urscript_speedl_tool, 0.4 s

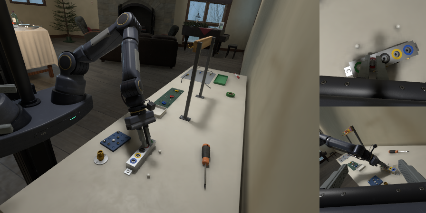R -326 214 325, 87 7 48, 43 36 -83, 110. L -11 449 501, 33 86 -39, -77 0 -64, 11. Camera 493, 5 49 87, 100 -9 0

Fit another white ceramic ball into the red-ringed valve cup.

speedl(in_tool([0.000, 0.000, 0.000, 0.00, 0.00, 0.00]), a=5) # right
rq_move(0) # right
speedl(in_tool([0.000, 0.001, 0.000, 0.00, 0.00, 0.00]), a=5) # left
rq_move(194) # left
